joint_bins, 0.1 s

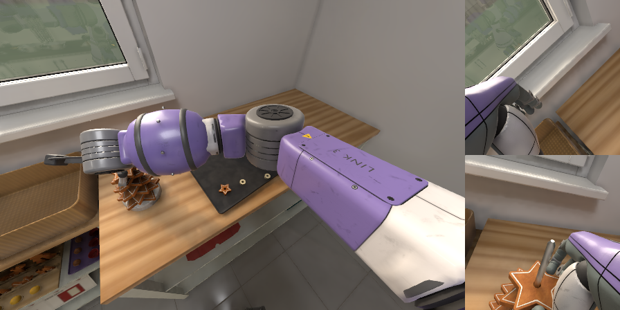R joints 99 -11 -93 82 41 -74 104, 458 264 134, -1 33 -94, 100 4 0, 29, tips 16 17 108, 16 77 108, 6 45 63, -10 43 56. L joints 91 87 -41 105 80 -86 26, 441 447 345, 0 -1 -100, -99 -17 0, 96, tips 15 12 123, 21 -106 124, 4 -106 125, -13 -107 122. Torso joints 478. Base. Camera 142 -10 508, 68 -9 -73, -13 -99 0

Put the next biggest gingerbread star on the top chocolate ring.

128 128 128 128 128 128 128 88 128 128 128 128 128 128 128 127 130 128 128 130 128 128 128 128 128 128 128 255 128 128 128 128 128 128 128 128 128 128 128 128 128 128 128 128
